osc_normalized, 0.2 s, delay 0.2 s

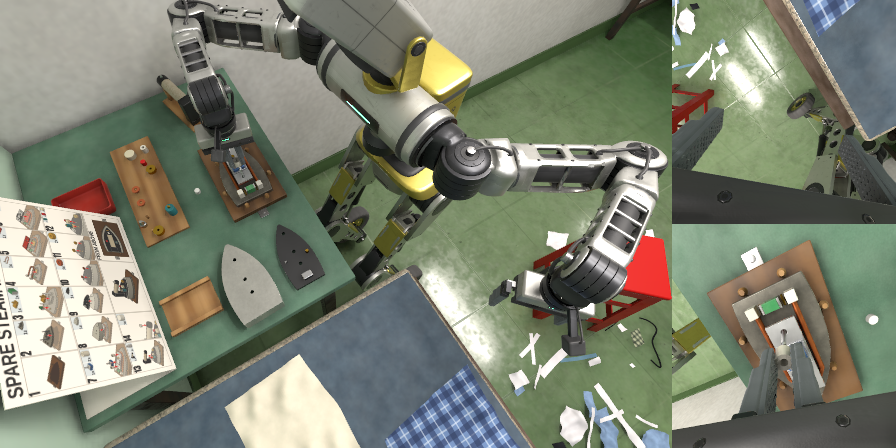R 340 -170 119, 0 1 -100, 95 -33 0, 14. L 90 479 147, 0 0 -100, 57 -82 0, 110. Base. Camera 463 395 863, -25 -35 -90, -79 61 -1

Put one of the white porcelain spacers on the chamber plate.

[-0.005, 0.000, -0.021, 0.000, 0.000, 0.000, 0.99, 0.000, 0.000, 0.000, 0.000, 0.000, 0.000, -1.00, 0.000, 0.000, 0.000]
